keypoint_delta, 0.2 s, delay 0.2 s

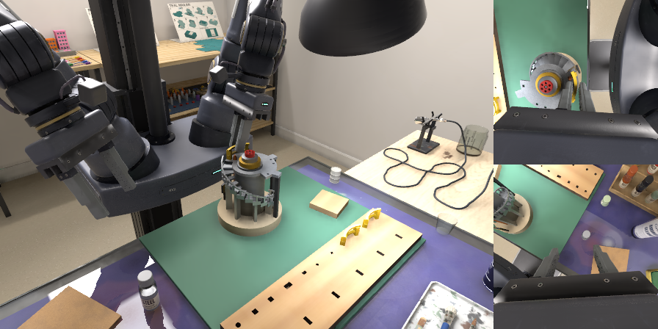R -203 289 396, 41 91 -10, -26 0 -97, 61. L -20 317 626, -22 97 -14, -57 -1 82, 11. Base. Camera 488, 0 51 86, 100 0 0

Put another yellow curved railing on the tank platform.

R500500500 L499493499495500509506500494 B500500500
